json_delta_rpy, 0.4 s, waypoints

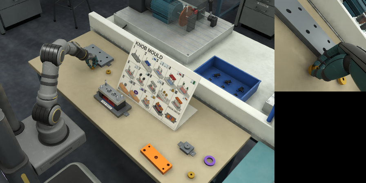R 491 248 25, 0 0 -100, 100 0 0, 9, tips 12 31 105, 18 52 106, 3 53 107. Base. Camera -245 -883 1151, 49 50 -71, 71 -70 0

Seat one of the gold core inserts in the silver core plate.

{"arm": {"position": {"x": -11.9, "y": -56.1, "z": 61.7}, "grip": 0.10, "thumb": {"thumb_x": -1.1, "thumb_y": -3.0, "thumb_z": -0.1}, "index": {"index_x": 0.6, "index_y": -2.3, "index_z": -0.8}, "middle": {"middle_x": 0.0, "middle_y": -2.3, "middle_z": -0.1}}, "base": {"forward": 0.0, "left": -0.1, "turn_left": 0.0}}
